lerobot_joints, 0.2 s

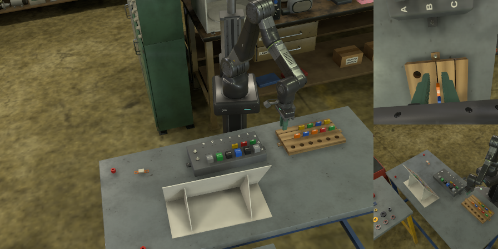R joints -33 34 89 -1 56 109, 496 199 119, 0 -1 -100, -97 -24 0, 20. Torso joints 501. Base. Camera 1976 -102 1406, -76 -8 -64, -2 100 -9
{"j1.pos": -32.6, "j2.pos": 34.4, "j3.pos": 89.4, "j4.pos": -0.6, "j5.pos": 56.2, "j6.pos": 109.1, "grip.pos": 18, "t1.pos": 501.0, "forward.pos": 0.0, "left.pos": 0.0, "turn_left.pos": 0.0}

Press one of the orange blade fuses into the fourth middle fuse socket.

{"j1.pos": -38.2, "j2.pos": 36.4, "j3.pos": 87.6, "j4.pos": -0.3, "j5.pos": 55.9, "j6.pos": 114.4, "grip.pos": 18, "t1.pos": 500.9, "forward.pos": -0.2, "left.pos": -0.1, "turn_left.pos": 0.0}
